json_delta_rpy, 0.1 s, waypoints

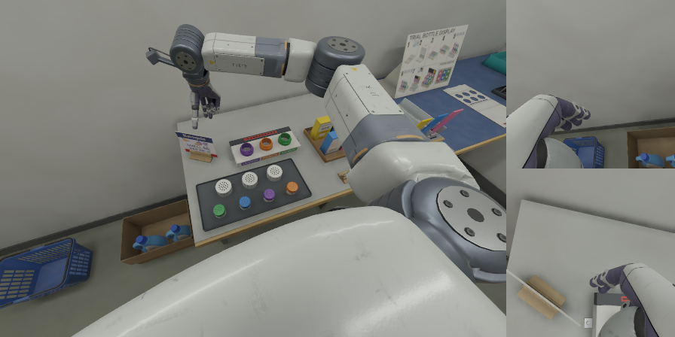R 595 -73 216, -28 30 -91, 76 -51 -40, 96, tips 15 -12 123, 23 106 124, 6 106 125, -10 40 66, -21 39 60. L 420 306 451, 0 0 -100, -93 -36 0, 96, tips 15 12 123, 21 -106 124, 4 -106 125, -13 -107 122, -28 -104 102. Base. Head -26 57. Camera 113 -30 607, 49 -24 -84, -44 -90 0

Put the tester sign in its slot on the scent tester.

{"right": {"position": {"x": 18.7, "y": 33.9, "z": 2.7}, "rotation": {"roll": -12.5, "pitch": -10.1, "yaw": -1.8}, "thumb": {"thumb_x": -0.1, "thumb_y": 0.3, "thumb_z": 0.1}, "index": {"index_x": 0.1, "index_y": 0.0, "index_z": 0.0}, "middle": {"middle_x": -0.4, "middle_y": 0.0, "middle_z": 0.0}, "ring": {"ring_x": 0.1, "ring_y": -0.2, "ring_z": 0.9}, "little": {"little_x": 0.5, "little_y": 0.3, "little_z": 0.4}}, "left": {"position": {"x": 0.1, "y": -0.9, "z": 0.2}, "rotation": {"roll": -0.5, "pitch": -0.2, "yaw": -0.2}}, "base": {"forward": 0.0, "left": 0.2, "turn_left": 0.0}, "head": {"pan": -0.8, "tilt": -0.5}}
